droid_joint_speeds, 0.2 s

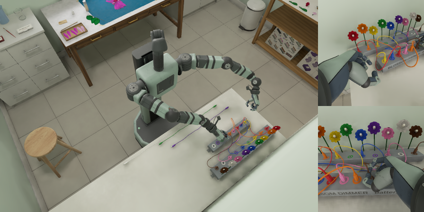R joints 88 -16 52 59 21 33 26, 602 202 54, 28 73 -62, 93 -37 -1, 0, tips 18 31 90, 20 45 91, 6 38 53, -8 36 47. L joints 94 56 15 39 -53 -46 0, 547 467 98, -1 -64 -77, -100 1 0, 13, tips 14 -22 90, 15 -57 92, 5 -37 62, -9 -33 56. Torso joints 682. Base. Camera 850 -531 1570, -42 27 -86, 58 81 -3

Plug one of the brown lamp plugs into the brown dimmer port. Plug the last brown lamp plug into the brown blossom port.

[0.03, 0.01, 0.02, 0.03, 0.02, -0.01, 0.01, 1.00, 0.000, 0.000, 0.000, 0.000, 0.000, 0.000, 0.000, 0.000, 0.000, 0.000, 0.000, 0.000, 0.00, 0.00, 0.00, 0.00, 0.00, 0.00, 0.00, 0.84, 0.000, 0.000, 0.000, 0.000, 0.000, 0.000, 0.000, 0.000, 0.000, 0.000, 0.000, 0.000, -0.001, 0.000, 0.000, 0.00]
